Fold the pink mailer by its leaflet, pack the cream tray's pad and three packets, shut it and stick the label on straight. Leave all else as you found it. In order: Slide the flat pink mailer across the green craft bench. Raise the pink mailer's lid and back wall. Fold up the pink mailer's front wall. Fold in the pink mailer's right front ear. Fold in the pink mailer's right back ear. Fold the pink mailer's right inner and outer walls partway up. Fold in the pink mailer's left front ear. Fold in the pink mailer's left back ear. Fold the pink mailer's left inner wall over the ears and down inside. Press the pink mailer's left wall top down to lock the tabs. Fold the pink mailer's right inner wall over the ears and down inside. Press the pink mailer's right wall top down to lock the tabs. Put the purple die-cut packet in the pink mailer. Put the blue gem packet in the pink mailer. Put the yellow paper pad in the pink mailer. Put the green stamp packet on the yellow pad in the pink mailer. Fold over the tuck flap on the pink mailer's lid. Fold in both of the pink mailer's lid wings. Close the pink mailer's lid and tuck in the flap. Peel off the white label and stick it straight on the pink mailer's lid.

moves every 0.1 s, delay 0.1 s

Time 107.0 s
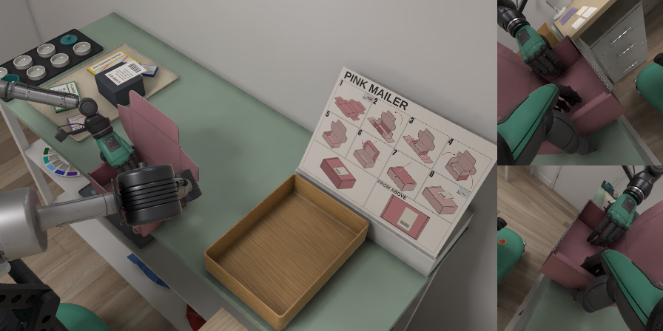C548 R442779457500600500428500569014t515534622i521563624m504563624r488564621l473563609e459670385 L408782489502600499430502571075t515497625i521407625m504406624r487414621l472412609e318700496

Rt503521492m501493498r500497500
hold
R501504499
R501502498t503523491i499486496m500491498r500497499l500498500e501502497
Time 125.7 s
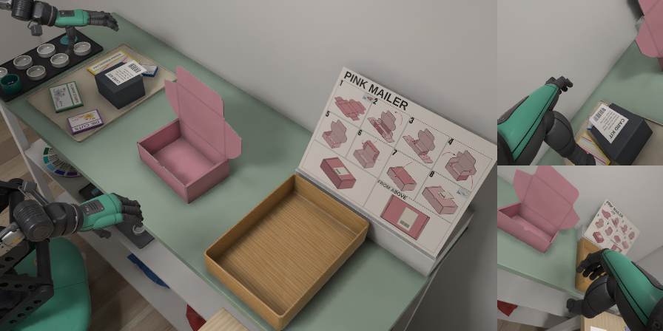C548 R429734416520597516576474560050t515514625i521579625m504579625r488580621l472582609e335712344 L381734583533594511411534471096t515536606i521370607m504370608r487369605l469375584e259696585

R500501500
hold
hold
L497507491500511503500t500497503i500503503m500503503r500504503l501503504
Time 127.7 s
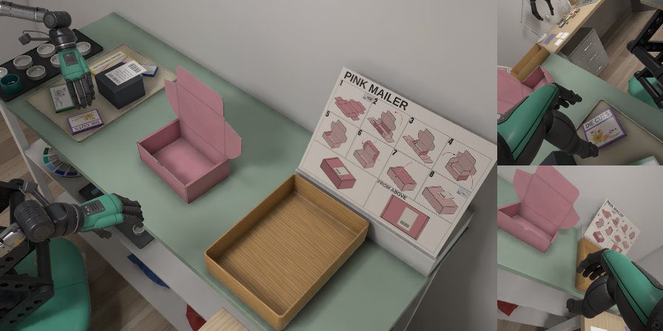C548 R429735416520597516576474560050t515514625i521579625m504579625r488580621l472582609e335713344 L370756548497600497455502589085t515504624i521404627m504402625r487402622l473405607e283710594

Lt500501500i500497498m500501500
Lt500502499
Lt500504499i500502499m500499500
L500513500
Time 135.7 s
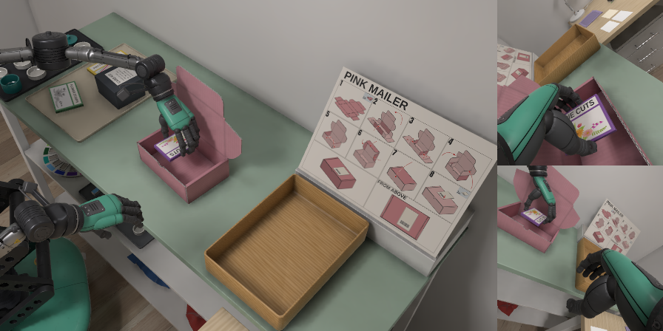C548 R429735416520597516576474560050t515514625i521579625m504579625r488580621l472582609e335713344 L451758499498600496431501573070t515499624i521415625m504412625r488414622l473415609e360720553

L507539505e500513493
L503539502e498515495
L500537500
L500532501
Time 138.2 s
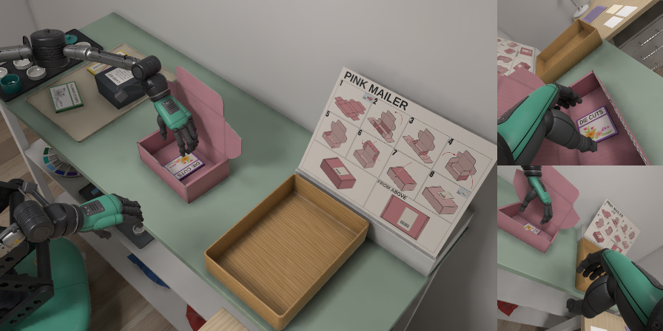C548 R429735416520597516576474560050t515514625i521579625m504579625r488580621l472582609e335713344 L444757503499600496425502566073t515498625i521409626m504409625r488406622l472409609e353720565

L452497545500477501500t500496501i500507500m500504500
L450499548500476501500t500500499i501500500m500501500
L451499548500476501500t500491500i500502500m500502500e445494540
L451500548500476501500t500487499i500504500m500502499e444491534
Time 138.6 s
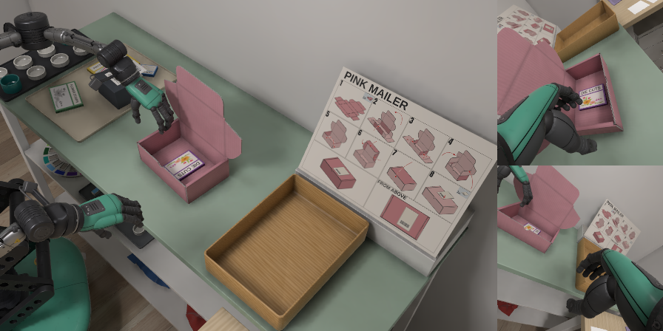C548 R429735416520597516576474560050t515514625i521579625m504579625r488580621l472582609e335713344 L425755521501600496408502539068t515496625i521412626m504412625r488411622l473410609e332720584

L453500548500477501500t500500499i500499500m500499500
L455500549500478501500t500504500i500498500
L465500553500484501500
L478501557501492501500
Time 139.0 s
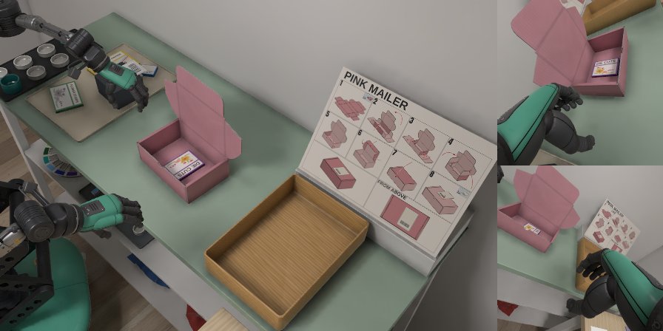C548 R429735416520597516576474560050t515514625i521579625m504579625r488580621l472582609e335713344 L409755538502600495401503511064t515492624i521412626m504412625r488411622l473410609e314717592

L492502561501500502500t500501500
L503502565500507501500
L510503567499511501500
L512503567500512500500
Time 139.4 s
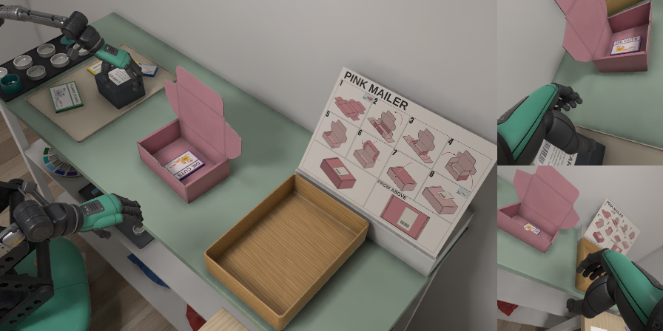C548 R429735416520597516576474560050t515514625i521579625m504579625r488580621l472582609e335713344 L404756566501600496401501511069t515495625i521411625m504411625r488411622l473410609e299714595

L512503566500513500500e509500499
L511503566500513500500
L511501567500512499500
L512503567501512499500
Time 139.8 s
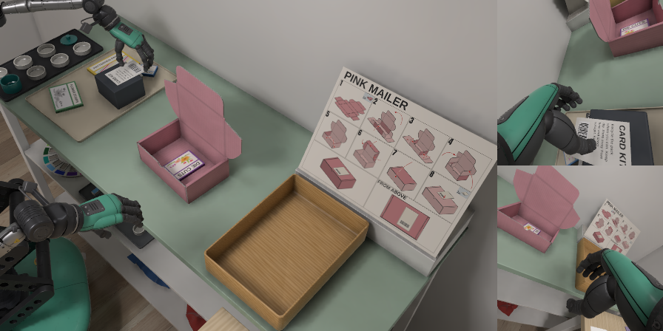C548 R429734416520597516576474560050t515514625i521579625m504579625r488580621l472582609e335713344 L408756590500600495403501526069t515495625i521411625m504411625r488411622l473410609e302715595

L509502553501510499500
L505501527
hold
hold
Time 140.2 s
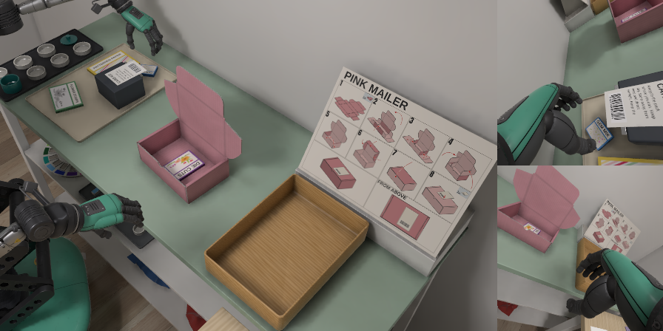C548 R429735416520597516576474560050t515514625i521579625m504579625r488580621l472582609e335713344 L412757610500600495408502538069t515495625i521411625m504411625r488411622l473410609e314717592

hold
hold
hold
L500500501
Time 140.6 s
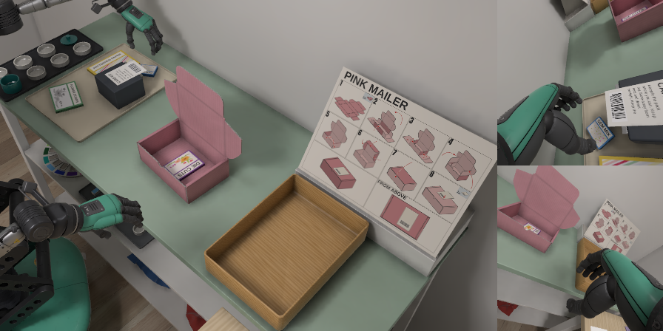C548 R429735416520597516576474560050t515514625i521579625m504579625r488580621l472582609e335713344 L412757610500600496408502538069t515495625i521411625m504411625r488411622l473410609e314717592

hold
hold
hold
L499523499500502500500
L498545499500503500500
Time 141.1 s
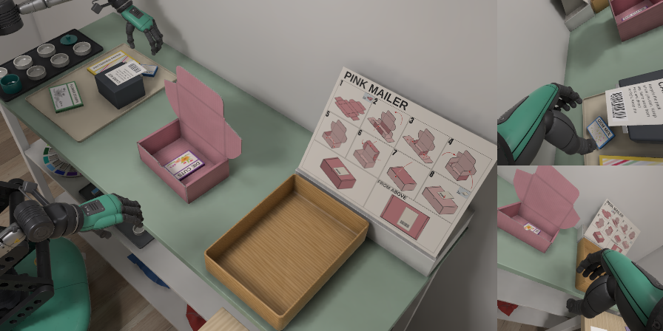C548 R429735416520597516576474560050t515514625i521579625m504579625r488580621l472582609e335713344 L412757610500600496408502538069t515495625i521411625m504411625r488411622l473410609e314717592

L497555499e500515498
L499547500
L499536500
L499525499
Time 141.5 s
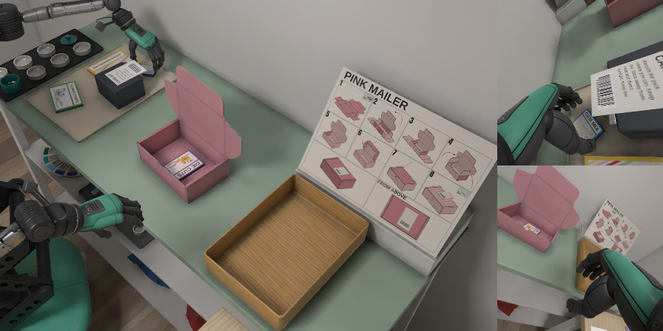C548 R429735416520597516576474560050t515514625i521579625m504579625r488580621l472582609e335713344 L411776610500600496409502540069t515495625i521411625m504411625r488411622l473410609e315722591

L499512499
L499507500
hold
Lt501499500
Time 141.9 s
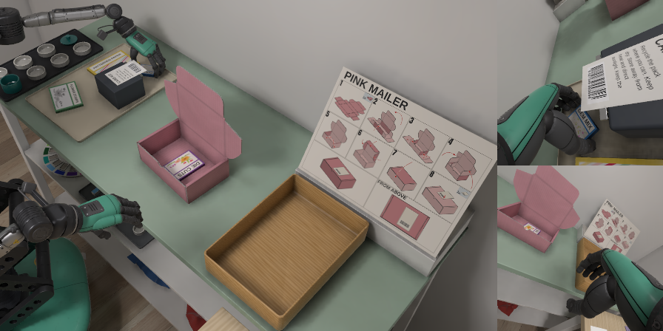C548 R429735416520597516576474560050t515514625i521579625m504579625r488580621l472582609e335713344 L411781610501600496408502540069t514496624i521411625m504412625r488411622l473410609e315724591

hold
L498506501
L499505501t500496500i500502500m500502501r500502500l500502500
L499504500t500494500i500505500m500505501r500504500l500504500
hold
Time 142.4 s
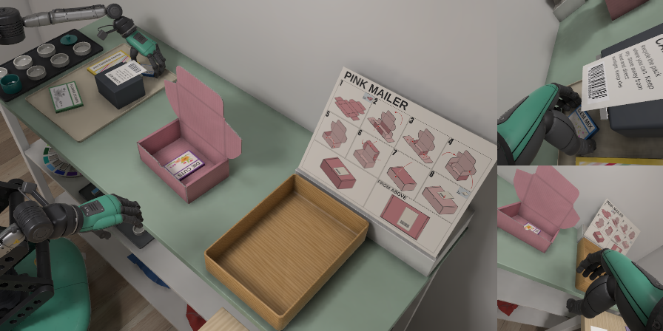C548 R429735416520597516576474560050t515514625i521579625m504579625r488580621l472582609e335713344 L412781610501600496409502540067t515495624i521413625m504412625r488412622l473414610e315724591

Lt500494500i500505500m500505500r500504500l499500499
L498505501t500494500i500505500m500505500r500505500
Lt500499500i500500499m500505500l499497498
Li500499500m500505500r500505500l499492498
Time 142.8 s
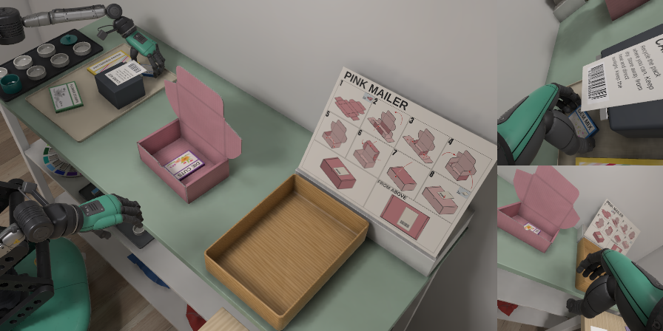C548 R429735416520597516576474560050t515514625i521579625m504579625r488580621l472582609e335713344 L411781610501600496409502540061t515492624i521417625m504416625r488417622l473417611e315724591

Lr500505500
Lm500505500r500505500
Lm500505500r500505500
Lr500505500
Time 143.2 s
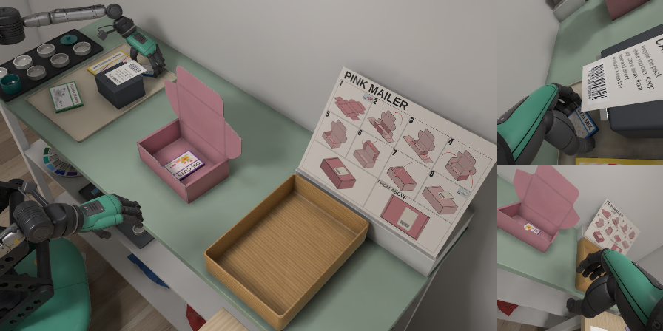C548 R429735416520597516576474560050t515514625i521579625m504579625r488580621l472582609e335713344 L412781610501600496409502540060t515493624i521415625m504419625r488424622l472410609e315724591

Lm500505500r500506500
Lr500500499
Lm500501500
Lt501491500i500503500r500497499
Lt501484500i500507500m500502500l500501500
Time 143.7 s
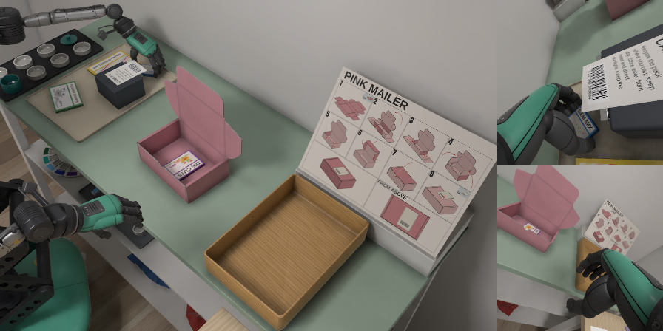C548 R429735416520597516576474560050t515514625i521579625m504579625r488580621l472582609e335713344 L412781610501600496409502541060t515493624i521415625m504421625r488425621l472409609e315724591

L499501501t501480499i500509500m500504500r500501500
L499483501m500506499
L500463500t501482498i499510499m500508499l500502500
L500446497i499511499
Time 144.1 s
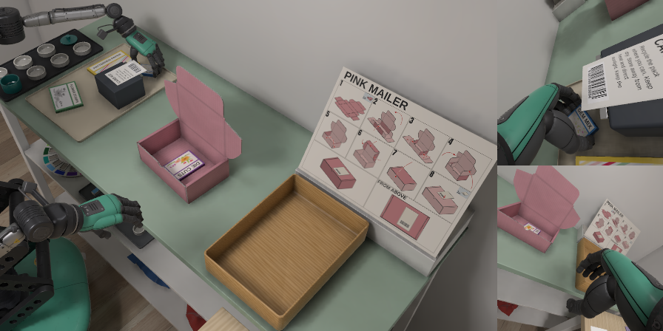C548 R429735416520597516576474560050t515514625i521579625m504579625r488580621l472582609e335713344 L411779610500600496409501541056t515489624i521416626m504420625r488423621l472411609e315724591

L498446490500501500500r500502500
L496457476500503500500i500510499r500502500l500502500e489484505
L494472461500504500500
L491486448499505501500
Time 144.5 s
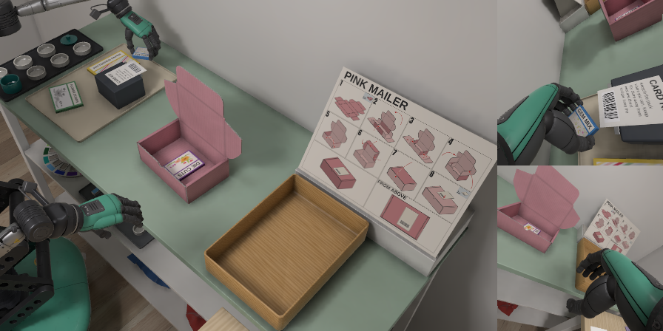C548 R429735416520597516576474560050t515514625i521579625m504579625r488580621l472582609e335713344 L410758603500600496410502543056t515490624i521417625m503421625r487424622l472414609e309716593

L490494440499506501500t500482498r500502500l500502500
L489497435499506500500
L489497434500506500500
L489498434499506500500
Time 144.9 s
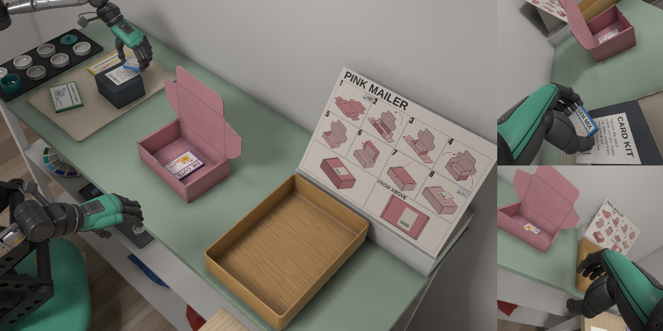C548 R429735416520597516576474560050t515514625i521579625m504579625r488580621l472582609e335713344 L407755582500600496413502549056t515490624i521417625m503421625r487424622l472416609e304716594

L490498434499507500500m501506499l500501500e502498500
L494498436499507500500
L500498438500507500500
L513500441499506500500
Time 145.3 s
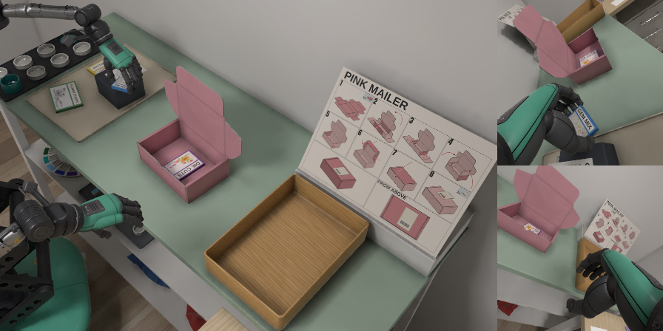C548 R429735416520597516576474560050t515514625i521579625m504579625r488580621l472582609e335713344 L403754556500600496418502557056t515490624i521417625m504421625r487424622l472417609e304715594

L526501445499506500500l500501500
L537501448499506500500e555506481
L542501450500507500500e557503475
L543500450500507500500e557502469
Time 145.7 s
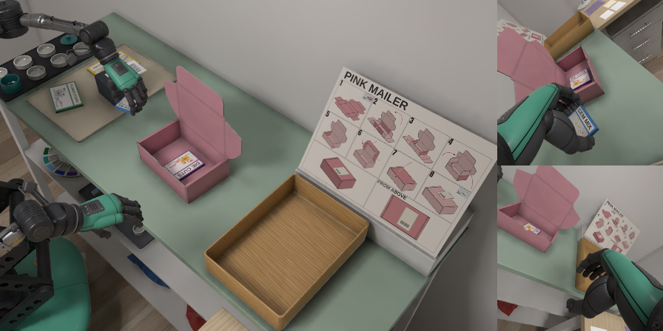C548 R429735416520597516576474560050t515514625i521579625m504579625r488580621l472582609e335713344 L412754533499600496423502564056t515490624i521417625m504421625r487424622l472418609e322719590

L544501450500506499500l500502500e554502464
L545501452500505499500
L547500455500504499500
L550500458500503499500
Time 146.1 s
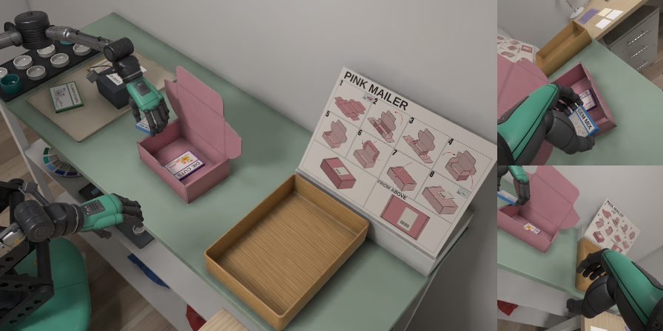C548 R429735416520597516576474560050t515514625i521579625m504579625r488580621l472582609e335713344 L430755512498600496429501570056t515490624i521417625m504421625r487424622l472419609e344719575

L550500464t500482498l500502500
L533500478
L513500492
hold
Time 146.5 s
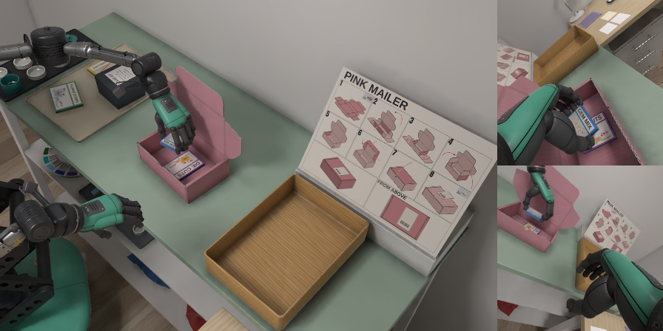C548 R429735416520597516576474560050t515514625i521579625m504579625r488580621l472582609e335713344 L448755497497600496431501572056t515490624i521417625m504421625r487424622l472421609e360718555

Ll500502500
hold
hold
L505514503
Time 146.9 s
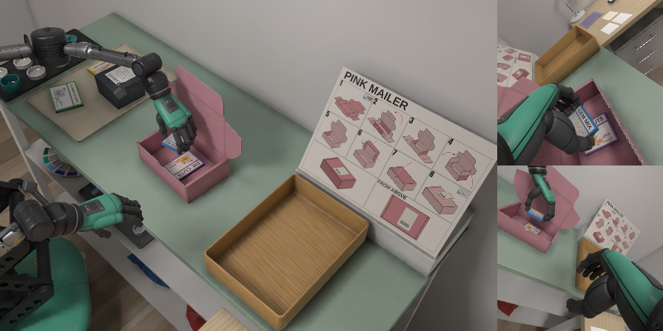C548 R429735416520597516576474560050t515514625i521579625m504579625r488580621l472582609e335713344 L448755498498600496431502572056t515490624i521417625m504421625r487424622l472423609e360718555

L509527506
L508536506e501512493
L504535504
L501534501
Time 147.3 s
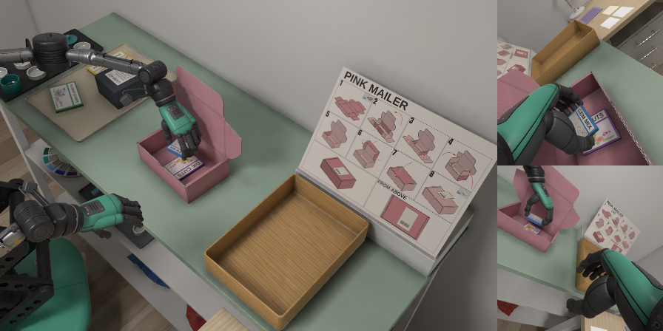C548 R429735416520597516576474560050t515514625i521579625m504579625r488580621l472582609e335713344 L451766500498600496431502572056t515490624i521417625m504421625r487424622l472423609e360722553

L500531500
L499524500
L500517501
L499509501
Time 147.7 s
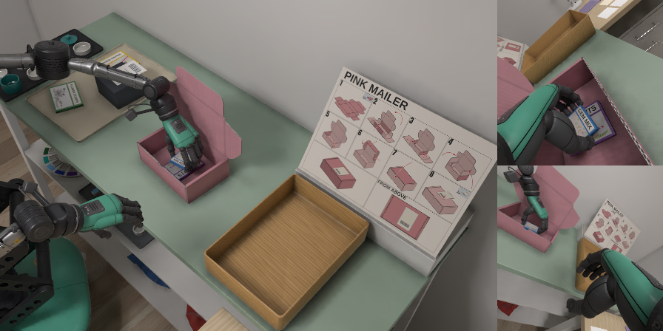C548 R429735416520597516576474560050t515514625i521579625m504579625r488580621l472582609e335713344 L451777500498600496431502572056t515490624i521417625m504421625r487424622l472423609e359727551

L499502501500501500500t500486499i500507500m500505499l500499500
Lt500495500i500502500m500502500r500501500l500499500
L499501500500500500500t500501500i500499500m500499500r500499500
Lt500501500i500499500m500499500r500498500l500499500
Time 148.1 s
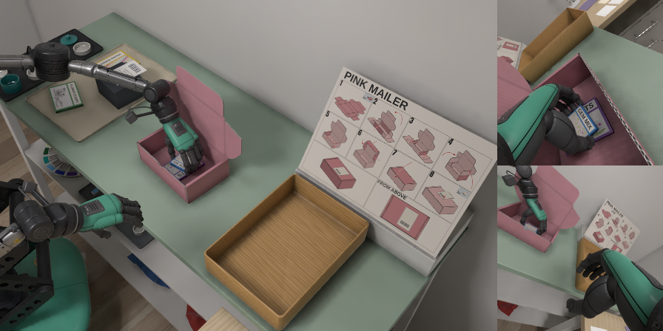C548 R429735416520597516576474560050t515514625i521579625m504579625r488580621l472582609e335713344 L451778500498600496431502573057t515491624i521417626m504421625r487424622l472423609e359728551

Lt500501500i500498500m500497500r500497500l500498500
Lt500502500i500497500m500497500r500497500l500497500
Lt500505500i500495500m500492501r500493500l500493500
Lt500504500m500490501r500489500l500488500
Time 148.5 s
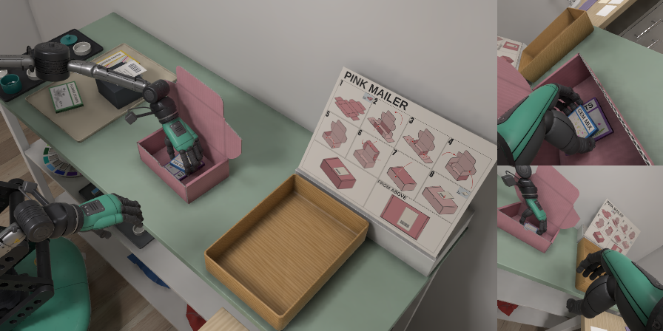C548 R429735416520597516576474560050t515514625i521579625m504579625r488580621l472582609e335713344 L451779500499600496431502572063t515494624i521413626m504418625r487420622l472419609e359728551

Lt500502500i500498500m500489501
Lt500499500m500491500
L500496500m500499500
L500480500m500503500
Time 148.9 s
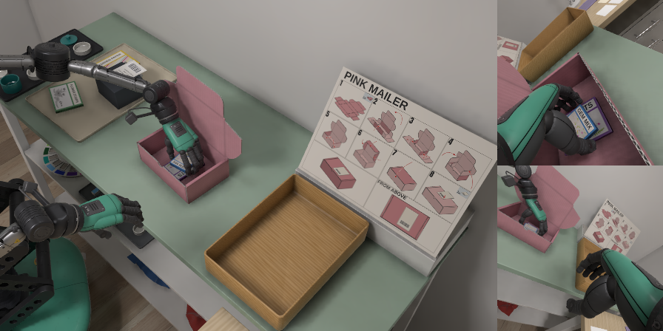C548 R429735416520597516576474560050t515514625i521579625m504579625r488580621l472582609e335713344 L451779500498600496431502572071t515496624i521411626m504408625r487411622l472409609e359728551

L499462500
L494451499500499500500e500477512
L488451499500498500500t500503500i500497500m500497500r500497500l500497499e496477518
L477461508500495500500t500509500i500491500m500491500r500491500l500492497
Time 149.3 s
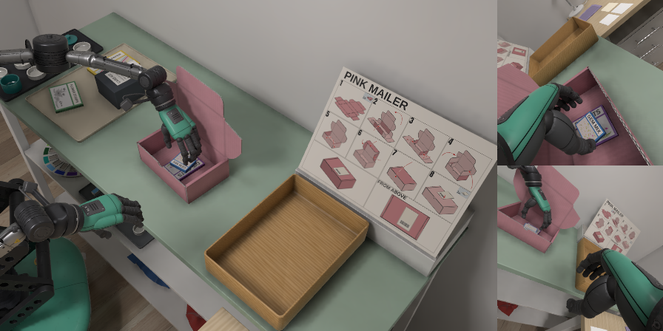C548 R429735416520597516576474560050t515514625i521579625m504579625r488580621l472582609e335713344 L450764500499600496430502572069t515495624i521411626m504411626r487411622l472409609e359723554

L467475519500491501500t501514500i500487500m500486500r500486500l500490495
L460488534500487501500t501517497i500484497m500483498r500487499l500488494
L457495543500484501500t500515495i500486495m500485496r500485496l500486492
L455499547500483501500i500490495
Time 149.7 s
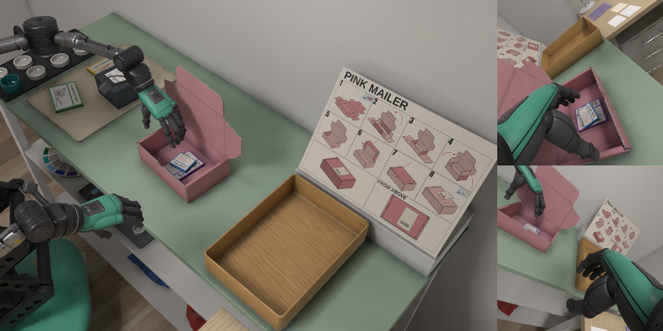C548 R429735416520597516576474560050t515514625i521579625m504579625r488580621l472582609e335713344 L434754511500600496419502559096t515513622i521395624m504392624r487394621l472396602e346718574

L454500547500483501500t500505497i500493496e448495541
L454500547500483501500i500495497e445493536
L455499548500483501500e443493530
L456499549500484501500e442494524
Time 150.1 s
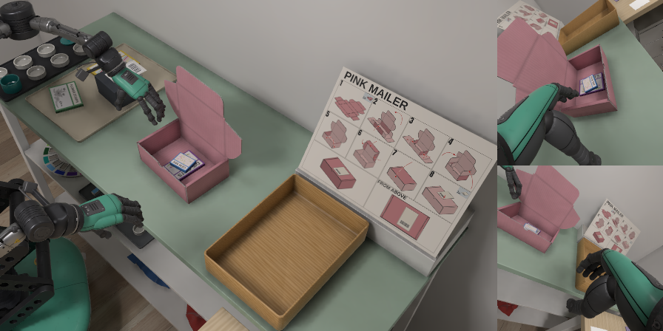C548 R429735416520597516576474560050t515514625i521579625m504579625r488580621l472582609e335713344 L415754530501600496407502538096t515518619i521392623m504388622r487387618l472391599e323716589

L458499550500486501500e440491519
L463501552
L469501555500499501500
L475502559500506501500
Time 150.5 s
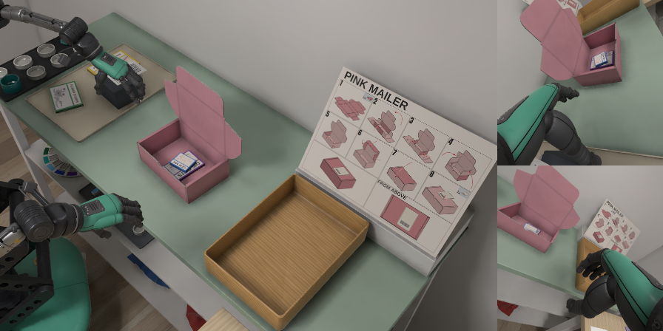C548 R429735416520597516576474560050t515514625i521579625m504579625r488580621l472582609e335713344 L401754548501600496403502526096t515518619i521392623m504388622r487387618l472391599e305714595

L480502562500511501500
L483502563500514501500
L483502563500514501500
L483502563500514500500
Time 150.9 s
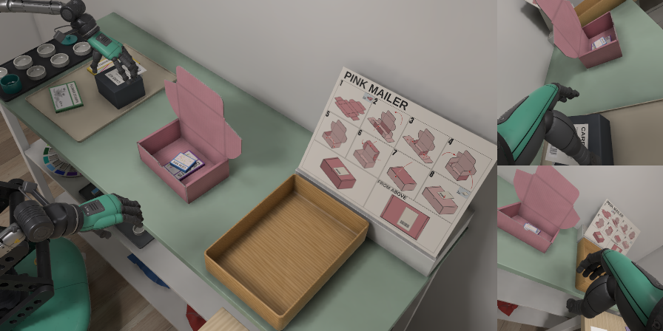C548 R429735416520597516576474560050t515514625i521579625m504579625r488580621l472582609e335713344 L393755573500600496408502540096t515518619i521392623m504388622r487387618l472390599e290711595

L482502563500514500500
L483502562500514500500
L483502562500514500500
L483502562500515500500
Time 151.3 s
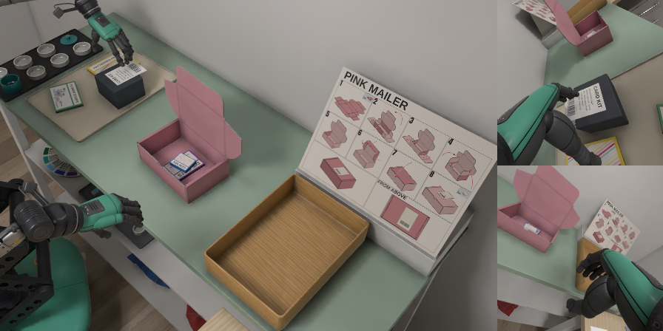C548 R429735416520597516576474560050t515514625i521579625m504579625r488580621l472582609e335713344 L385756602499600495419502559096t515518619i521392623m504388622r487387618l472390599e289712595

L484502558500514500500e527502501
L490502537
L496500514501503501500
L499500501
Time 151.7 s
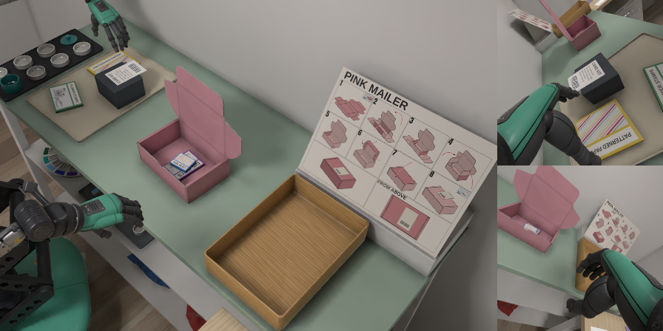C548 R429735416520597516576474560050t515514625i521579625m504579625r488580621l472582609e335713344 L380757618499600495427503569096t515518619i521392623m504388622r487387618l472390599e296712595

hold
L502503501501500500500t500501500i500495497m500499500r500499500
L509519508501501500500i500495497
L514538514i500495497
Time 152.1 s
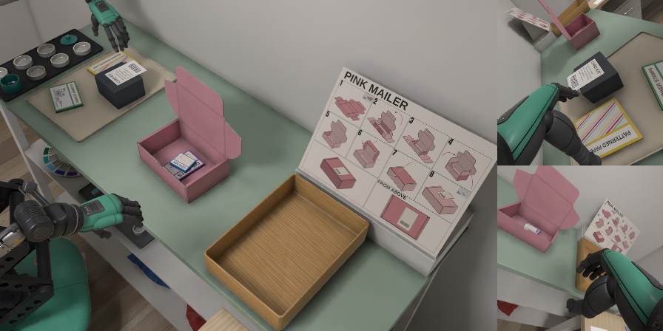C548 R429735416520597516576474560050t515514625i521579625m504579625r488580621l472582609e335713344 L381759619499600496428502569096t515519619i521391623m504387622r487387618l472390599e299713595

L512551511i500495497
L505553504
L500543500
L499530499
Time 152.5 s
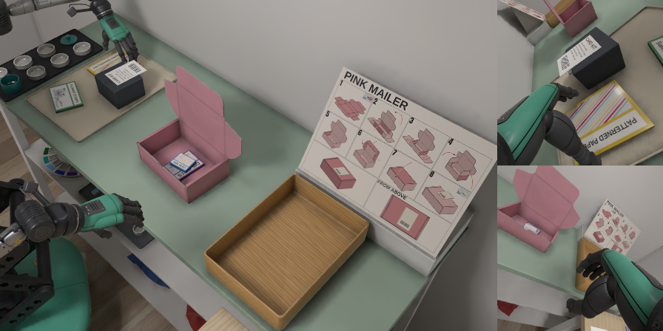C548 R429735416520597516576474560050t515514625i521579625m504579625r488580621l472582609e335713344 L385778622498600496428502570096t515519619i521390623m504387622r487386618l472390599e305718594

L499515500
Li500497498
Li500496497
Li501495496
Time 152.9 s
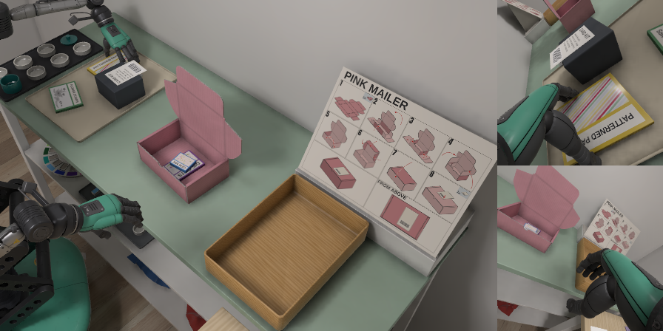C548 R429735416520597516576474560050t515514625i521579625m504579625r488580621l472582609e335713344 L385782622499600496428503569096t515519619i521390622m504386621r487386618l472390599e306721593

Li501495495
L500502500i501497497
L500501500t500497502i500505503m500504502r500504502l500507504
Lt500494503i500502502m500506503r500506503l500508505
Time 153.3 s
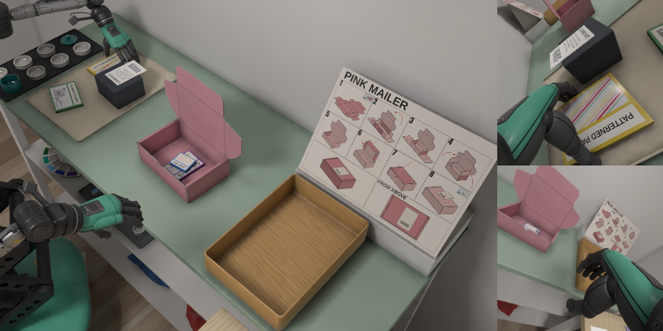C548 R429735416520597516576474560050t515514625i521579625m504579625r488580621l472582609e335713344 L385782622499600496428503569096t515519620i521386619m504386621r487387618l472392600e306721593

Lt500494503i500505503
Lt500493503i500506503m500506503r500505502l499504502
Lt500499500i500505503m500507503r500505501l499505503
Li500505503m500508503l500505502
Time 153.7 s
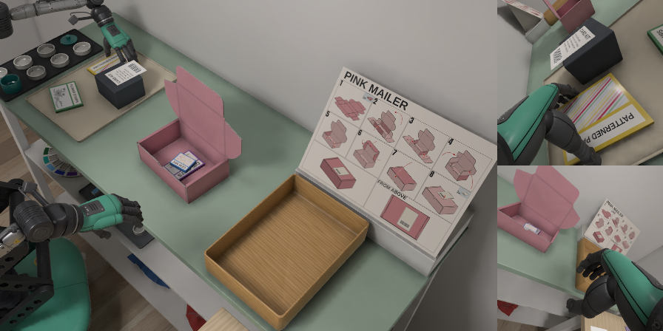C548 R429735416520597516576474560050t515514625i521579625m504579625r488580621l472582609e335713344 L385782622499600496428503570096t515517621i521391623m504387623r487393621l473403606e306721593

Li500501500m500509502r500499500l500505502
Ll500502501
Ll500506502
Ll500508501
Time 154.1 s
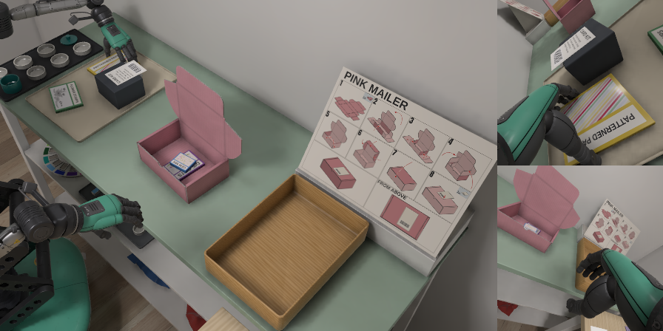C548 R429735416520597516576474560050t515514625i521579625m504579625r488580621l472582609e335713344 L385782622500600495428503570096t515517620i521392623m504389624r487392621l472408608e306721593

Li500499500
Ll500505500
Ll500505500
Lt500496501i500503501m500503500l499490498
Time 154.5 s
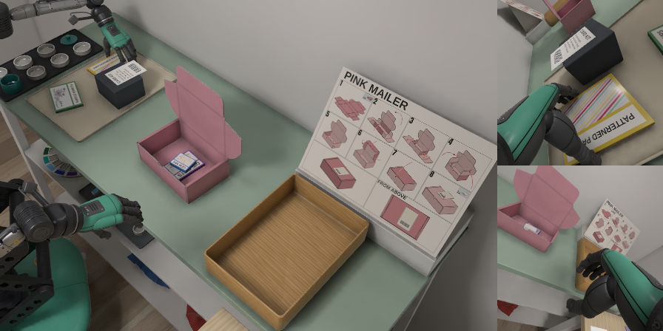C548 R429735416520597516576474560050t515514625i521579625m504579625r488580621l472582609e335713344 L385782622500600495428503570096t515517620i521391623m504389624r487392621l473416609e306721593

Lt500490503i500506502m500504501r500501500l499481494
Lt500485504i499508502m500506501r500502501
L499499501t500484504i499509503m500508502
L499481501
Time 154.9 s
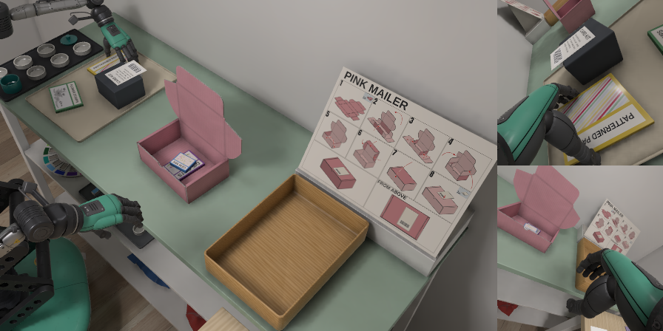C548 R429735416520597516576474560050t515514625i521579625m504579625r488580621l472582609e335713344 L385782622499600496428503570096t515514622i521392623m504391624r487392621l472399604e306721593

L500460501i500510503r501504501
L501442499m500504501
L501439495500499500500e493480503
L503448485500497500500t499486504i500505502m501508502r500505501l501502501
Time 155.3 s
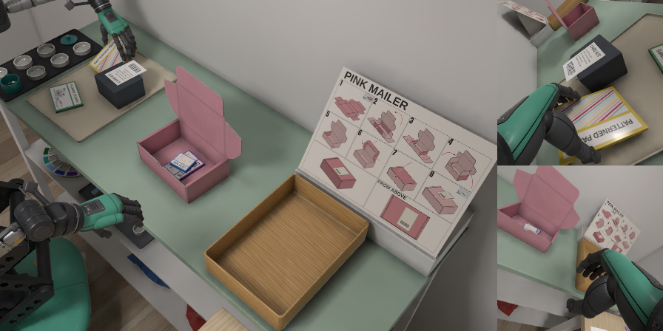C548 R429735416520597516576474560050t515514625i521579625m504579625r488580621l472582609e335713344 L385765622499600496428502569096t516511623i521401626m504392624r487392621l472398603e304717594

L505462473500493501500t499486503r501504501
L509481456500489501500t500486502i500509500m500510500r500501500l501506503
L511494443500486500500i500508500l500506503
L510500447499488500500t499504498i500497498m500501499r500503499l499496498
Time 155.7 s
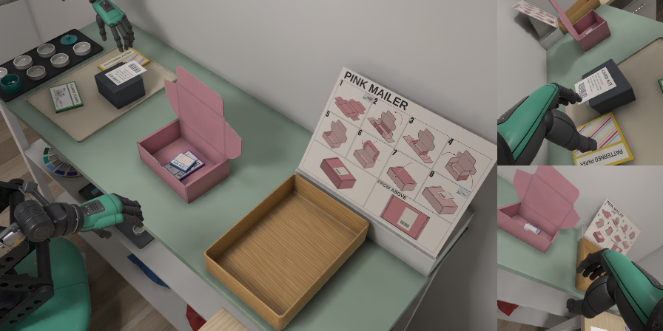C548 R429735416520597516576474560050t515514625i521579625m504579625r488580621l472582609e335713344 L388752605499600497419501559069t516492626i521410627m504405626r488396622l473403606e294711595

L506500470499493499500t499507498i500497499m500503500r500503499l499495498
Li500499499m500505500r500504500l500499500
Lt500499499m500505500r500505500l500498499
Li500503500m500505500r500506500l501500500
